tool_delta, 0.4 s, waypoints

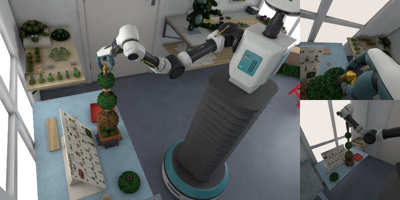R -137 635 803, 0 100 0, -94 0 34, 17, tips 16 31 124, 24 63 125, 6 63 125, -10 40 62, -21 39 56. Base. Camera 1197, 8 71 70, 99 -11 0

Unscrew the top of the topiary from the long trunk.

R500500500499500391486t499519493i498489497m500491496r500500497l500500497 B500500500
